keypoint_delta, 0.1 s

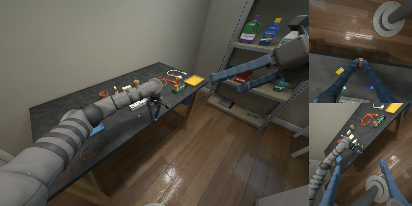R 237 181 302, -46 73 50, 89 41 22, 124. L 3 562 500, 0 100 0, -73 0 -69, 8. Camera 1435, 0 65 76, 100 0 0

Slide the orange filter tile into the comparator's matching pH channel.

R500500500 L501501499496500496502500503
